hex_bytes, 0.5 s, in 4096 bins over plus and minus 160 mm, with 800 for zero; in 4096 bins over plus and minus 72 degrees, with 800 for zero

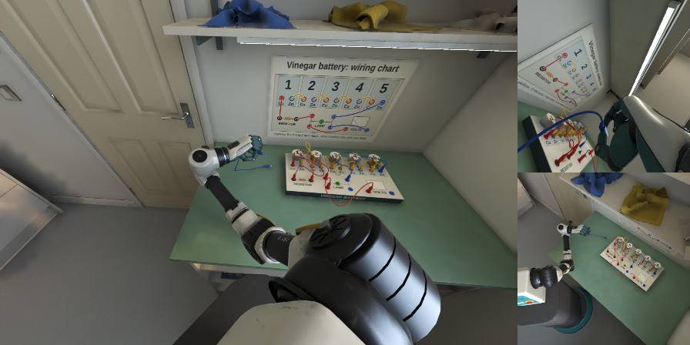R 13 417 511, 77 60 21, 46 -76 45, 3, tips 17 34 106, 19 57 108, 6 45 63, -10 43 56, -22 42 51. Base. Head -45 45. Camera 1483, 1 72 70, 100 -1 0

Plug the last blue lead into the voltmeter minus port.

423A1242B6E395BB27FFF800800800800800800800800800800800800800800800800800800800800
